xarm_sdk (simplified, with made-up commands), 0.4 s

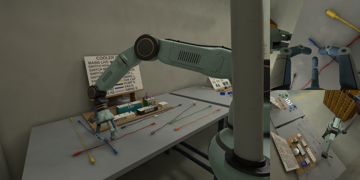R 401 353 849, -47 -1 -88, 88 1 -47, 22, tips 0 -19 133, 16 9 133, -17 10 133. Base. Camera -175 567 1227, 82 -53 -22, -55 -83 -6
arm.set_servo_cartesian([400.7, 352.8, 849.2, -152.0, 0.5, 90.7])
arm.set_gripper_position(132)
arm.move_thumb(0.0, -19.1, 132.8)
arm.move_index(16.2, 9.2, 132.7)
arm.move_middle(-16.7, 9.7, 132.8)
base.move(0.0, 0.0, 0.0)

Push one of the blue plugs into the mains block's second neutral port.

arm.set_servo_cartesian([376.2, 353.0, 807.2, -152.0, 0.5, 89.7])
arm.move_thumb(0.0, -19.9, 132.8)
arm.move_index(16.1, 9.1, 132.7)
arm.move_middle(-16.8, 9.8, 132.7)
base.move(0.0, -0.1, 0.0)
